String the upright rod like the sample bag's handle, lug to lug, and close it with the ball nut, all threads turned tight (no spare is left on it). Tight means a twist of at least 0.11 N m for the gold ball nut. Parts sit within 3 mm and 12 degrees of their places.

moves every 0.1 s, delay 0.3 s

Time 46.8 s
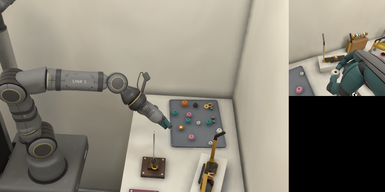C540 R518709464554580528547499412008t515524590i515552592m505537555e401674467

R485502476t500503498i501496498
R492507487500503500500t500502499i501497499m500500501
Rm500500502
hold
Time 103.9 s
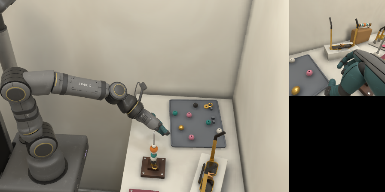C540 R520730478558576530548498412019t514517591i514561592m506537562e405674469

R556516530503495497500
R548514526503496497500
R538510520502497498500
R527506513
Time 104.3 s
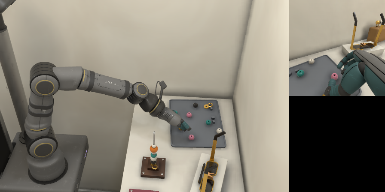C540 R541736491558573536554499416019t514517591i514561592m506537562e429677480

R515503507501498499500
R507501502
hold
hold
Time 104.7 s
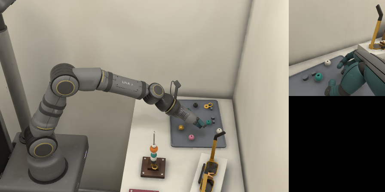C540 R553740497558571540556500417019t514517591i514561592m506537562e438682483

hold
hold
hold
R500499499
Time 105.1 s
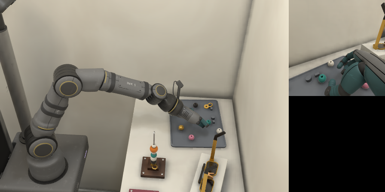C540 R554740498558571541557500418019t514517591i514561592m506537562e438682483

hold
R499499499
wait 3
R506503503
R513506508
R519513513
R522518515500501500500
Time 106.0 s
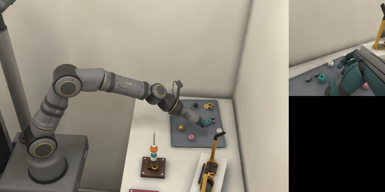C540 R554740498558571541557500418019t514517591i514561592m506537562e438682483

R518521512
R513520508
R507514504
hold
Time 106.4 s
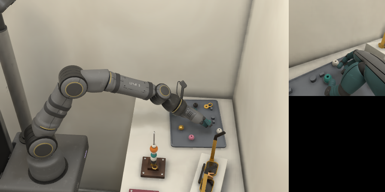C540 R558743501558571540557500418019t514517591i514561592m506537562e443685486

R501503500
hold
hold
hold
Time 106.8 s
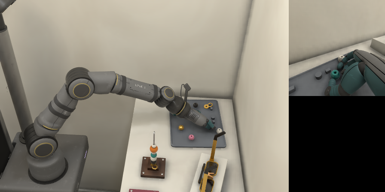C540 R562748503558571540556500417019t514517591i514561592m506537562e447689488

Rt500503500i500497500
Rt501509500i501494500
Rt501510500
Ri501494500
Rt500500499i501495500
Rt499495499i500498499
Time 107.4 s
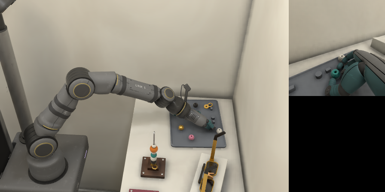C540 R562748503558571540556500417015t514520591i514558592m506537562e447689488

Rt499498498i500497497m500500499
Rt500502498i501496497m500500497
R500498499i501495498
R500492499t501505499i501494499m500500497
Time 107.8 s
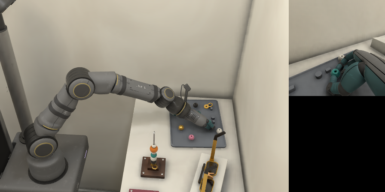C540 R562748503558571540556500417010t514522590i515553592m506537562e447689488

R498483498m500500497
R492471492500501500500t500505499i501493498
R484463484500502500500i501493497m500500497
R474459474500504500500t500505498
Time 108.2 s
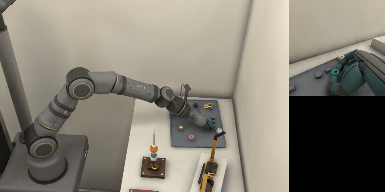C540 R562748503558571540556500417008t515524590i515552591m506537559e447689488

R465459465500505500500
R459460459500507500500m500500498
R456460457500507500500
R456461456500507500500
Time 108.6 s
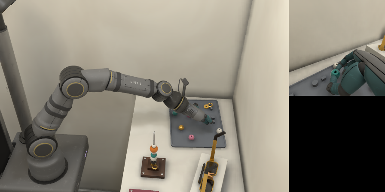C540 R557736498559571539554500416008t515524591i515552592m506537555e438682483

R456462456500507501500m500501498
R456462455500507501500
R456462456500507501500
R456462456500507500500
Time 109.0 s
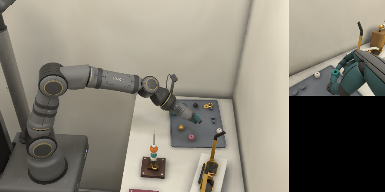C540 R543724485562570534548500412008t515524591i515552592m506537554e422675476

R456462456500507500500
R456462456500507500500
R456463456500507501500
R457470458500507501500
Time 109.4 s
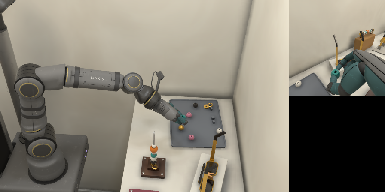C540 R531713472564570530542500409008t515524591i515552592m506538552e411674472

R460480460500506501500
R469494468500505501500
R479505478
R489508488
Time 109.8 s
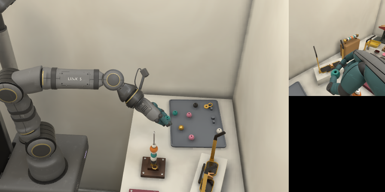C540 R517702459567570525535500406008t515524591i515552592m506538552e397675468

R496506494499501500500
hold
hold
hold
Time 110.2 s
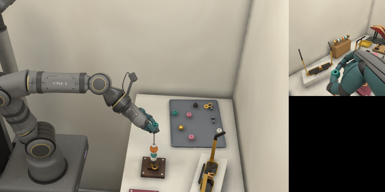C540 R509701450567571522531500405008t515524591i515552592m506538552e389677466

hold
hold
hold
R501501500
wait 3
R501504499
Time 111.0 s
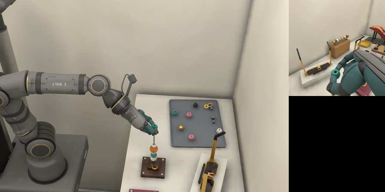C540 R508702450567571522531500405008t515524591i515552592m506538552e389677466

R501509499
R500515499e499500498
R500521499e499500498
R500528500
R501535500
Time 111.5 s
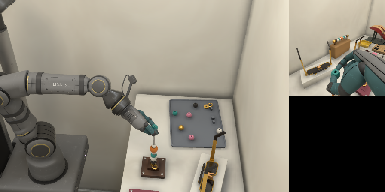C540 R509703450567571522531500405008t515524591i515552592m506538552e389677466

R501534500
R501529500
R500519500
hold
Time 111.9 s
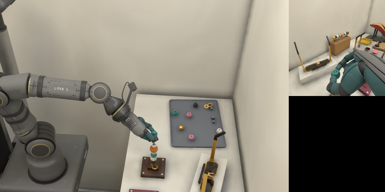C540 R509712450567571521531499405008t515524591i515552592m506538552e389677467

hold
hold
hold
hold
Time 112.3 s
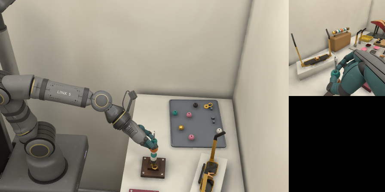C540 R508718450567571521531500405008t515524591i515552592m506538552e389677468

R501500499e500501492
Re500502485
Re499503479
Re500504476
Rt499505498e500505475
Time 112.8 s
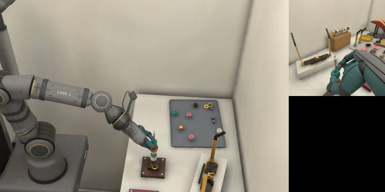C540 R508718450567571521531499405008t515524591i515552592m506538552e389677468

Rt500502499i501497499
Rt500499500i500500501e500503486
Ri500501500
Rt500498500i500502499
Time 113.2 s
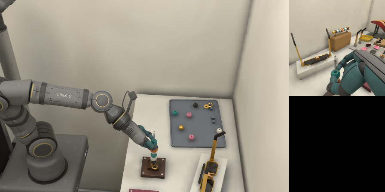C540 R508718450567571522531500405008t514524591i515552592m506538552e389678459

Rt500497500i500502499
Rt500496501i500503500
Rt499494500i499508500m500499504
Rt500497500i499507500m500499505
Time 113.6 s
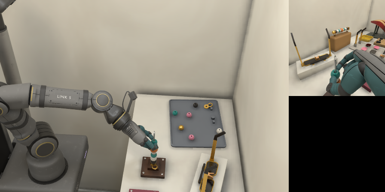C540 R508718450567571522531500405010t514523591i515553592m506538552e389679457

Rt500499499m500500505
Rm500500505
Rm500500505
R500500499
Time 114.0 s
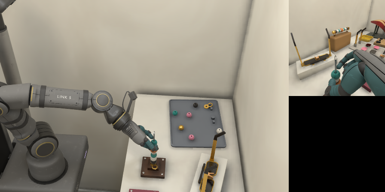C540 R508718450567571522531500405019t514517591i514561592m506537556e389679457

R495498498
R488494496m500500501
R477489500
R467485508500499500500
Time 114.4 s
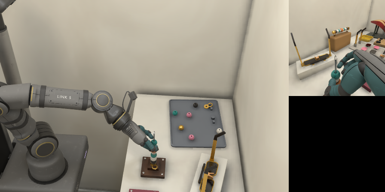C540 R508718450567571522531500405019t514518590i514562592m506537561e389679457

R466486525501498500500e470519482
R474491543500496500500e482514485
R498501549500495501500
R526512545500494501500
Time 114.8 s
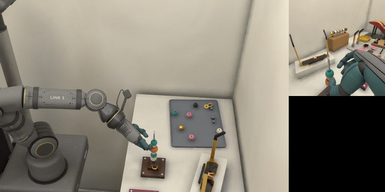C540 R501715451567571522531500405019t514518590i514562592m506537562e380683454

R549521535501494501500
R563525529501494500500
R568527525501495500500
R569527523500495500500
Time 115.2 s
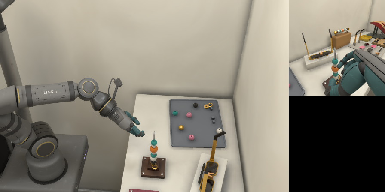C540 R499715463566571524535500406019t514518590i514562592m506537562e382683453

R570528523500495500500
R570528522500495499500
R570528522500495499500
R570527522500495499500
